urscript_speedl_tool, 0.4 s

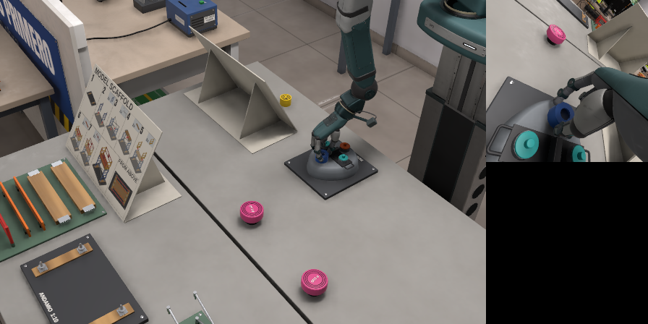R 250 1185 1400, 1 100 0, -96 0 -30, 13, tips 8 26 126, 32 62 125, 6 45 70. Base. Camera 1269, 0 66 75, 100 0 0

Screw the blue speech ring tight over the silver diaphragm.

speedl(in_tool([0.000, 0.000, 0.000, 0.00, 0.00, 0.00]), a=5)
rq_move(250)
set_thumb([0.013, 0.002, -0.008])
set_index([-0.014, 0.005, -0.002])
set_middle([0.000, 0.000, 0.000])
set_base([0.000, 0.000, -0.002])
